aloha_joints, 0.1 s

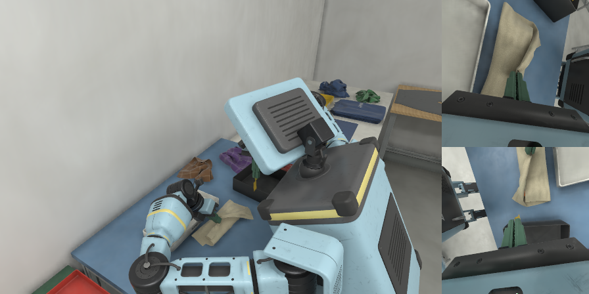R joints 148 49 -97 125 125 -79 -14, 362 -138 162, -13 26 -96, 99 0 -14, 1. L joints 111 35 -82 104 115 -76 -18, 424 43 45, -36 -48 -80, -91 0 41, 2. Torso joints 362. Base. Camera -28 707 821, 47 -72 -50, -84 -54 -1
[1.935, 0.605, -1.424, 1.818, 2.005, -1.323, -0.313, 0.02, 2.589, 0.847, -1.692, 2.185, 2.175, -1.373, -0.247, 0.01, 0.362, 0.000, 0.000, 0.000]

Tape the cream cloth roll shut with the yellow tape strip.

[1.929, 0.595, -1.431, 1.792, 2.007, -1.332, -0.327, 0.00, 2.587, 0.927, -1.692, 2.180, 2.179, -1.430, -0.314, 0.00, 0.364, 0.000, 0.000, 0.000]
